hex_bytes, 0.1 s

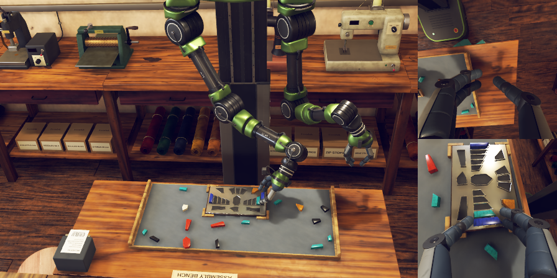R 122 1428 1470, -56 81 17, 15 -10 98, 48, tips 0 -33 145, 12 30 147, -12 34 147. L 494 1298 1491, 0 100 0, 95 0 -32, 19, tips 0 19 146, 12 -17 147, -12 -18 147. Base. Camera 2356, -4 61 79, 100 7 0

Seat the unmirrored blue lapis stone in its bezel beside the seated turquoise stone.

80B804807800800800BDC800800800800800800800800800800800800800800800D96800800800800800800800800800800800800
